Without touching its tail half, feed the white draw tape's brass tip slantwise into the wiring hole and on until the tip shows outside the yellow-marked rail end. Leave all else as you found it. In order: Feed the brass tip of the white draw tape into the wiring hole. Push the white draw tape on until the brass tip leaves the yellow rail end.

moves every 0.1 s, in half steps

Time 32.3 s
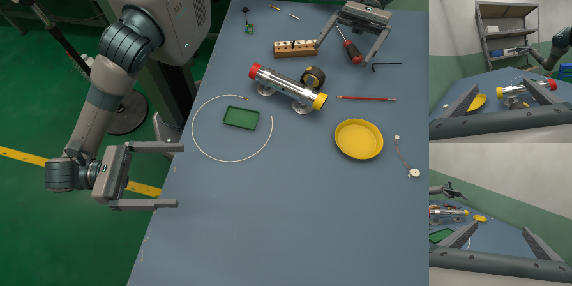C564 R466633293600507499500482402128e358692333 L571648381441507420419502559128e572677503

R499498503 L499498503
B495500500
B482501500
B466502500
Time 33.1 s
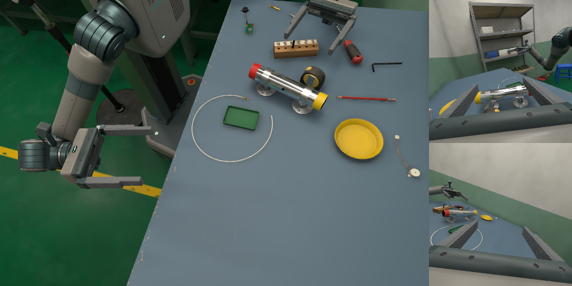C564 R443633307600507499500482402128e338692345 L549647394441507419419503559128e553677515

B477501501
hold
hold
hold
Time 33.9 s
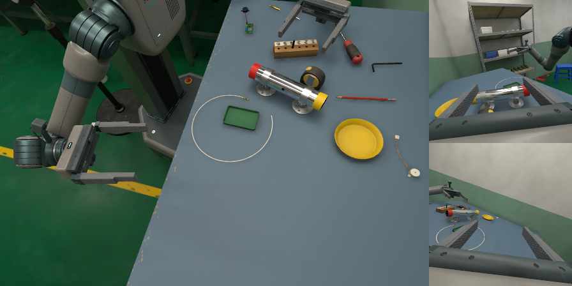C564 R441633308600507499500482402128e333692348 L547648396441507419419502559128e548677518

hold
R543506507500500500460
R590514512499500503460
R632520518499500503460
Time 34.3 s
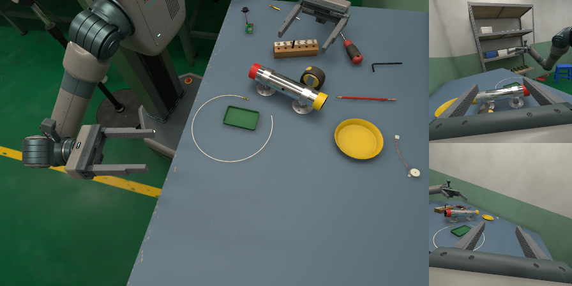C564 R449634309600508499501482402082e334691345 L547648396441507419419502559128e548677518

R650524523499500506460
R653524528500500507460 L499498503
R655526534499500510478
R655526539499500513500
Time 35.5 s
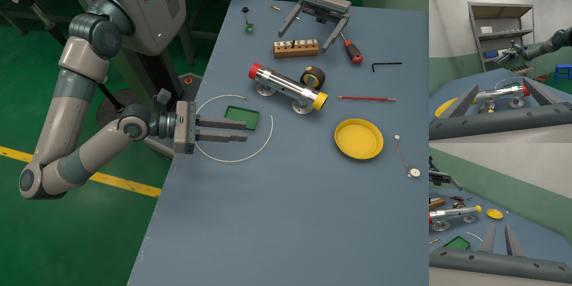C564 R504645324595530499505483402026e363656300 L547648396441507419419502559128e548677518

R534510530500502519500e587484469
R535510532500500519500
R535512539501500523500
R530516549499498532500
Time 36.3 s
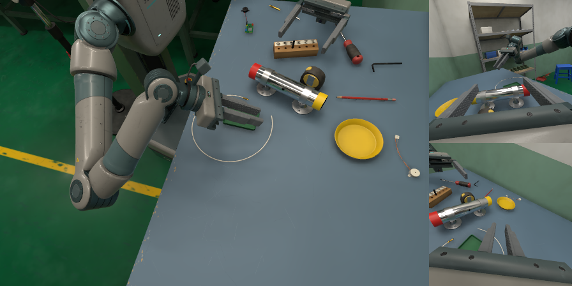C564 R512651338580561500510487401026e400657293 L547648396441507419419502559128e548677518

R478526596499500575500
R455526606498498580500e706412522
R433528612499498585500e676384523
R410532617497500586500e648366524
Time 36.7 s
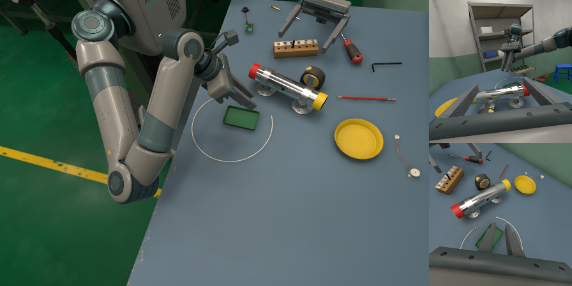C564 R507656354549587501515492401026e431646295 L547648396441507419419502559128e548677518

R394540616496500582500e615362525
R384550615496500574500e593372527
R390564606499502563500e568394527 Le502498499
R403578593502502549500e550416525
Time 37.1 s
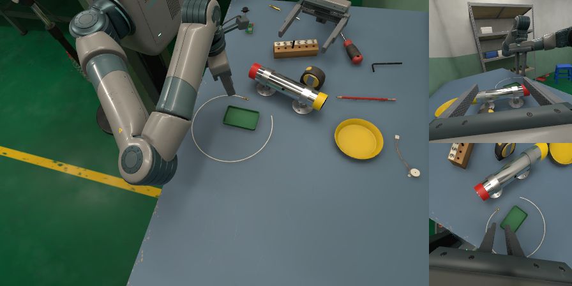C564 R491664371514599499517496402026e448626299 L547648396441507419419502559128e548677518

R427586575503502537500e537450519
R452584554
R473566535504500514500
R487542520
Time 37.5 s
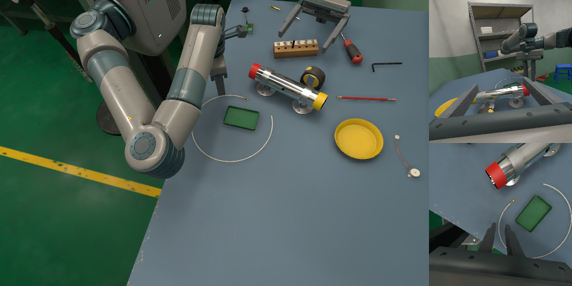C564 R484676379501600499517499401026e453620302 L547648396441507419419502559128e548677518

R493520512502500503500
hold
hold
hold
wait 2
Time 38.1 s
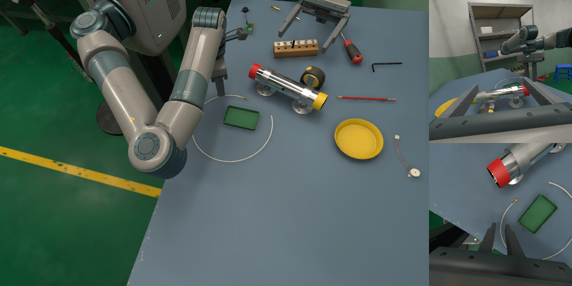C564 R484677380500600500516500401026e454622302 L547648396441507419419502559128e548677518

hold
R497498499
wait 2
R496514498500498500494
R494530499
R493540497
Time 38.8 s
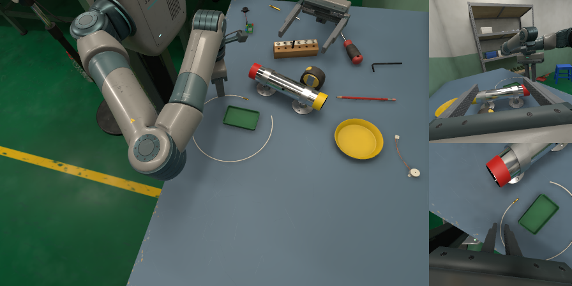C564 R483680380500600500517500401020e454623302 L547648396441507419419502559128e548677518

R494538499
R497532499
R497524499
R498516501
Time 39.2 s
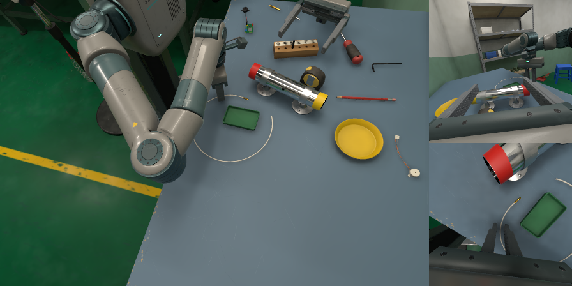C564 R483685380500600500517500402020e453628302 L547648396441507419419502559128e548677518

hold
hold
hold
R498502501500500500480
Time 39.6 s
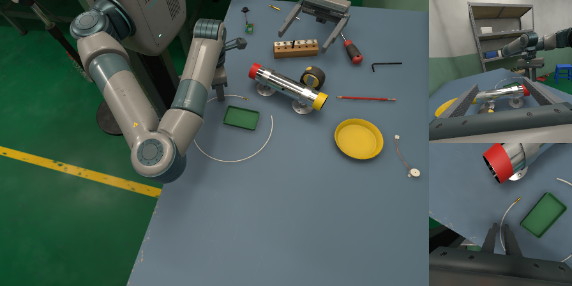C564 R483685380500600500517500401020e453628302 L547648396441507419419502559128e548677518

R498500501
hold
R497500499500500500510
hold
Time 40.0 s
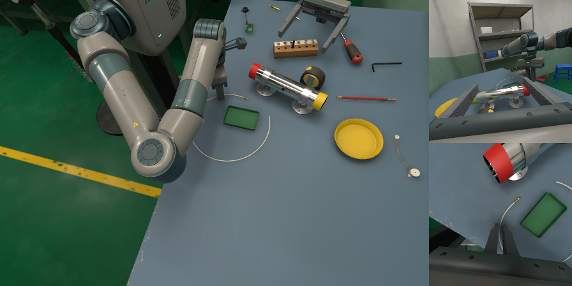C564 R483685380500600500517500402011e453628302 L547648396441507419419502559128e548677518

hold
hold
hold
R498498501500500500497
hold
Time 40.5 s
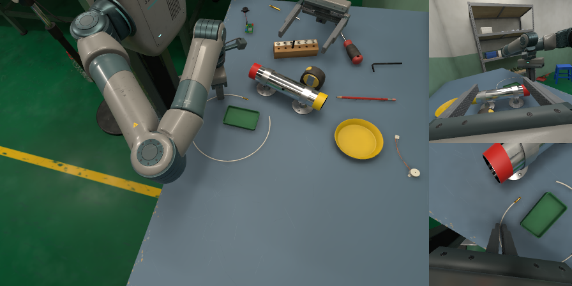C564 R483685380500600500517500402007e453628302 L547648396441507419419502559128e548677518

R498498501500500500497
hold
hold
hold
R501474497499498498497
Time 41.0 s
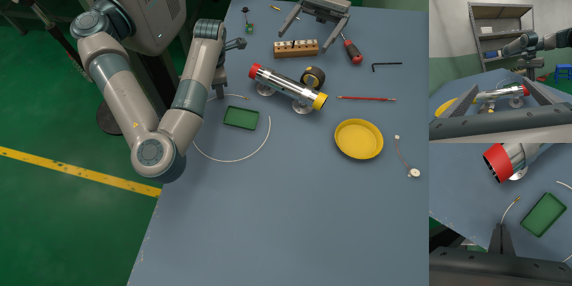C564 R483685380500600500517500402001e453628302 L547648396441507419419502559128e548677518

R503446493499496498500
R508412480495490496500
R515394468491482494500
R527400451486472493500e477402491
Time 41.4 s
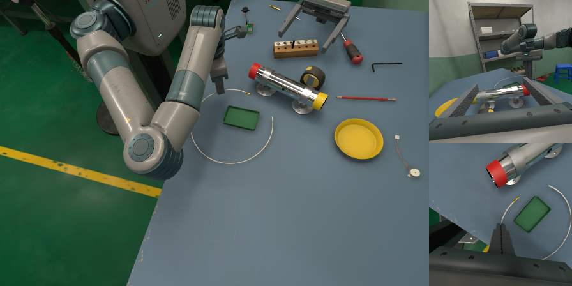C564 R485673377502600497523497403001e453621301 L547648396441507419419502559128e548677518

R536418438482464491500e468410488
R542438429478460488500e462422487
R545450427478456488500e457432485
R547464430477456487500e463452488
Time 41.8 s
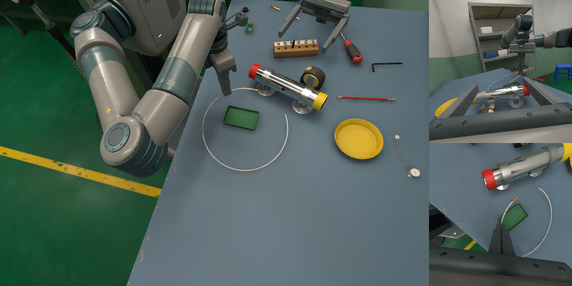C564 R491663366509599488542485411001e448608300 L547648396441507419419502559128e548677518

R550476438477456487500
R551492447477454487500
R551502454477454487500
R555508464478456486500
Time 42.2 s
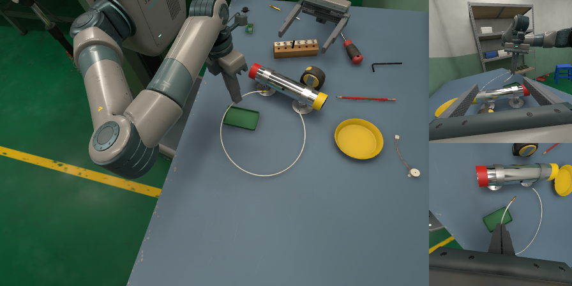C564 R499662358519596480561472426001e444605298 L547648396441507419419502559128e548677518

R557510474480460487500
R554510491485470488500
R549508506490478492500
R534504511494488494500
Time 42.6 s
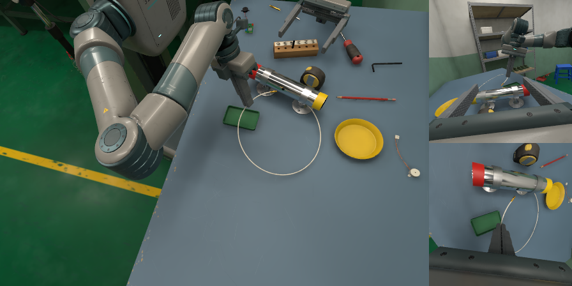C564 R507664356528593476570464439001e445607299 L547648396441507419419502559128e548677518

hold
hold
hold
hold
R503502505
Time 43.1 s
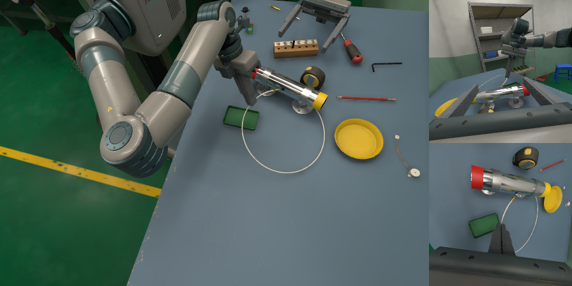C564 R509664357529593476571462440001e448607300 L547648396441507419419502559128e548677518

R510506508
R516508509
R520506508
R523504509
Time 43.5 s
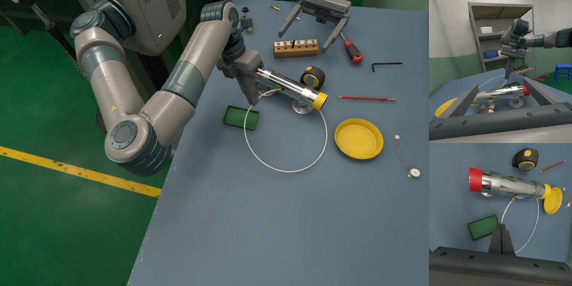C564 R511665358529593476571462440001e450608301 L547648396441507419419502559128e548677518

R523504509
R528504513500506500500
R531506518500512500500
R533506524500522500500e551492533
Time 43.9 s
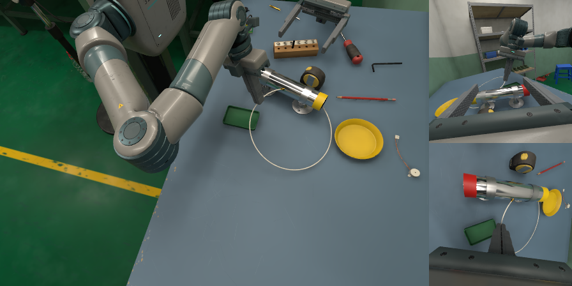C564 R515666359528593475570463439001e454609303 L547648396441507419419502559128e548677518

R530506528499532498500e556474542
R528504532499538498500e559460550
R527502530499542498500e560464551
R527502530500544500500e557460553
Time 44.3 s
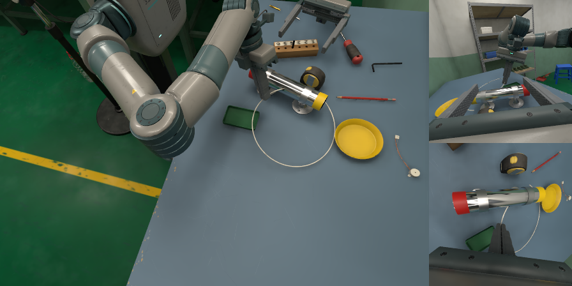C564 R520667363523593470558462427001e463604310 L547648396441507419419502559128e548677518

R525502527500542500500e551460552
R519502518502532499500e535464542
Re521480524
R503498505
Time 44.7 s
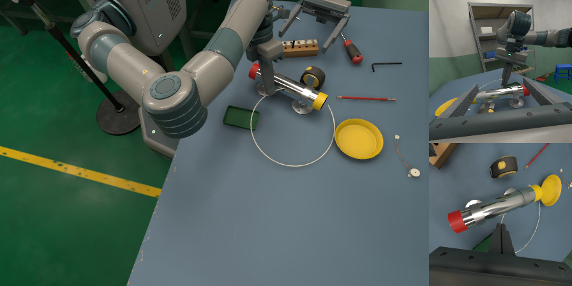C564 R524668367517593467543462418001e469598316 L547648396441507419419502559128e548677518

hold
hold
R498498501500500500500
hold
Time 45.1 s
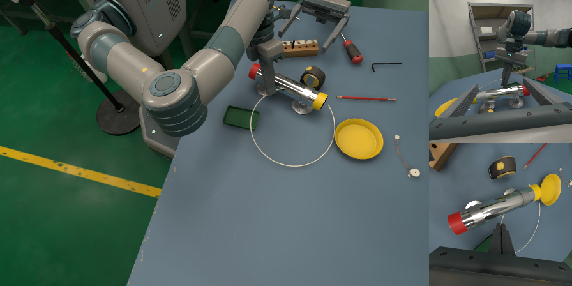C564 R524668367517593467542463417001e469598317 L547648396441507419419502559128e548677518

hold
R487510487501486497540
R476518478504470495540
R465522468504458492539
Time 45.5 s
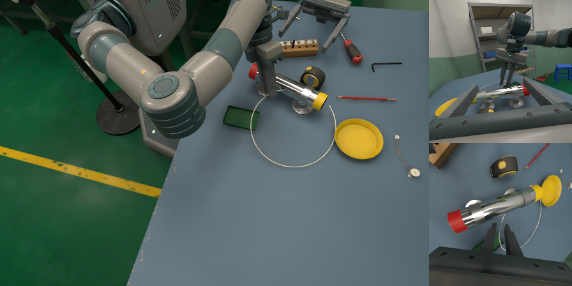C564 R523669366519593468546463419037e467599314 L547648396441507419419502559128e548677518

R461516463506452491500
R461510463505450489500
R462506465505450489500
R463506462504450492500
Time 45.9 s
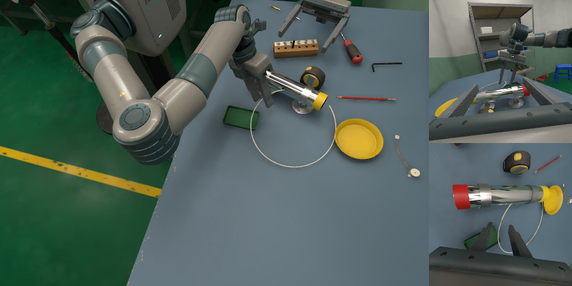C564 R517671360531592477563462433046e453603303 L547648396441507419419502559128e548677518

R466504460504450492500
R470504458504450492500
R473506456503450491500
R476506453503450491500
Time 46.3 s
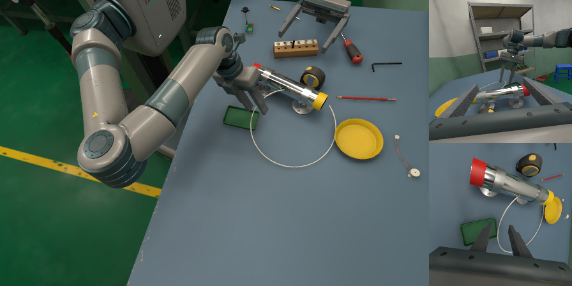C564 R513672354539591489577460451046e435608294 L547648396441507419419502559128e548677518

R480508451503448491500e376532462
R482508452503448491500e378528468
R486508454503452491500
R490506466503464493500
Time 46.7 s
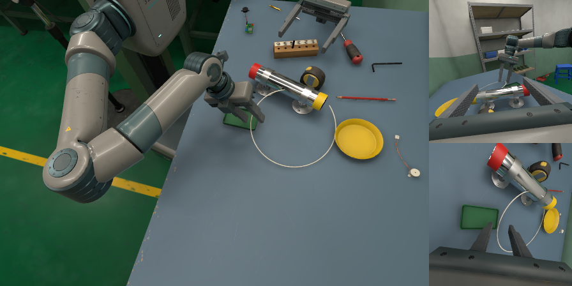C564 R510674347545589502586457472046e416613289 L547648396441507419419502559128e548677518

R494502480
hold
hold
hold
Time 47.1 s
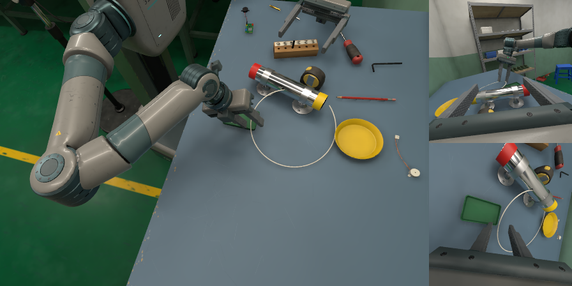C564 R509674344546589507588456480046e411614288 L547648396441507419419502559128e548677518

hold
R498498501499500498460
R498498501499500498460
R498498501500500500469
